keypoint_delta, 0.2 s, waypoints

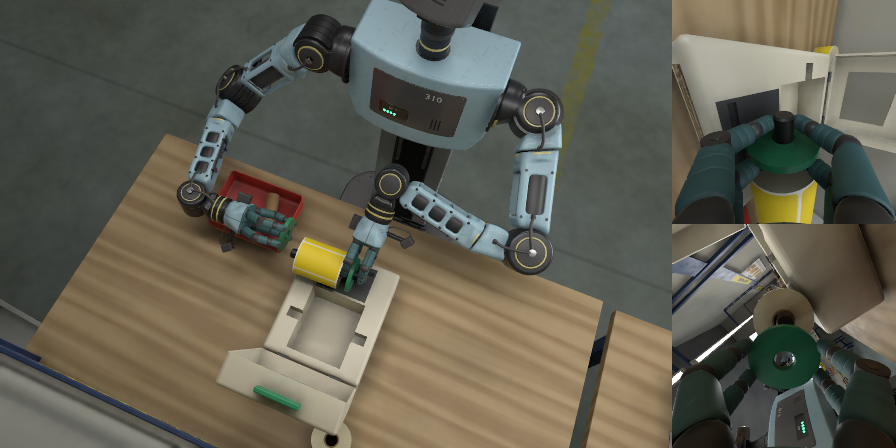R -98 1162 516, 93 1 -37, 21 82 54, 65, tips 18 -40 131, 19 41 131, -19 39 131, -19 -39 131. L 61 1176 428, -33 67 -67, -27 -74 -61, 14, tips 19 15 130, 19 -16 129, -19 -15 130, -19 15 130. Base. Camera 1315, 2 91 42, 100 -2 0

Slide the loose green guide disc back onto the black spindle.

R498521471505510510499486494t499517498i504472495m504474495r504525495 L499500499505512509498490492t500474486i500537473m500530483r500474487 B500500500
